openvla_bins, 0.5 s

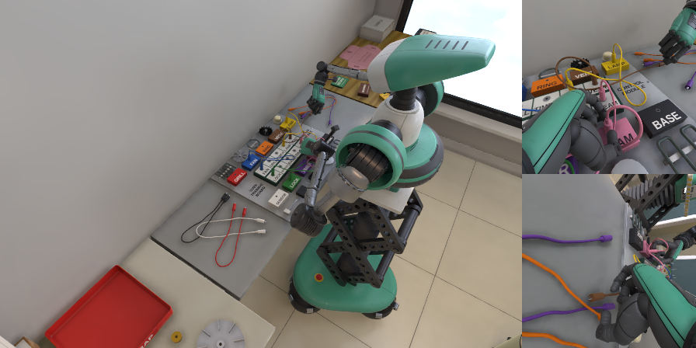R 257 -332 1764, -53 62 59, 31 78 -54, 19, tips 16 23 107, 17 71 108, 6 43 74, -10 41 66, -21 39 60. L 244 -112 1550, 33 26 91, 77 49 -42, 7, tips 20 -31 106, 18 -60 108, 7 -45 62, -10 -43 56, -22 -42 51. Base. Camera 1942, 0 -67 -75

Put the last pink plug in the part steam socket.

128 128 128 128 128 128 51 128 128 128 128 128 128 128 128 128 128 128 128 128 128 128 128 116 113 83 104 149 21 126 127 129 128 127 128 128 129 134 128 130 132 128 130 132 128 128 128
